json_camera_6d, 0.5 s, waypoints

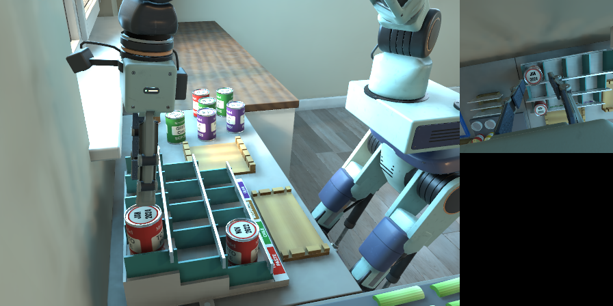R -127 38 568, -13 88 45, -31 -47 83, 60. Base. Camera 1299, 0 -88 -48
{"arm": {"position": [-0.127, 0.038, 0.568], "rotation": [-0.942, 0.034, -0.334, -0.310, -0.470, 0.827], "gripper": 0.060}, "base": [0.000, 0.000, 0.000]}

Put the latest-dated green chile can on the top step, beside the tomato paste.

{"arm": {"position": [-0.110, -0.049, 0.735], "rotation": [-0.880, 0.140, -0.454, -0.466, -0.434, 0.771], "gripper": 0.060}, "base": [0.000, 0.000, 0.000]}
